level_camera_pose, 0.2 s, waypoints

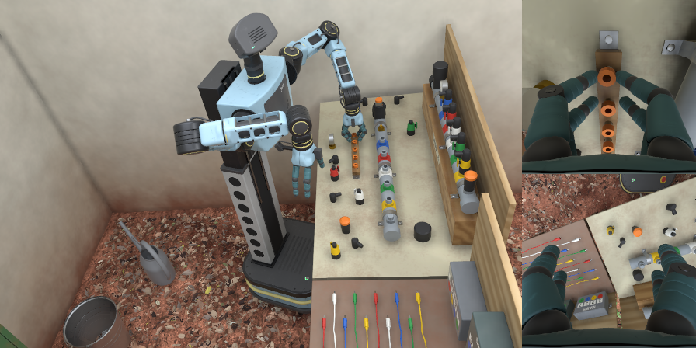R -53 991 1031, 0 100 0, 42 0 91, 112, tips 19 -66 131, 19 66 131, -19 66 131, -19 -66 131. L 147 1340 1613, 0 100 1, 99 0 -12, 18, tips 19 14 132, 19 -20 132, -19 -22 131, -19 22 131. Base. Camera 1380, -14 67 73, 98 20 0
R487748508500600500542500591112t500500500i500500500m500500500r500500500 L537835653500600501599500488018t500500500i500500500m500500500r500500500 B500500500

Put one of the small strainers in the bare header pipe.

L537833653500600501599500488003t500497499i500504499r500501500
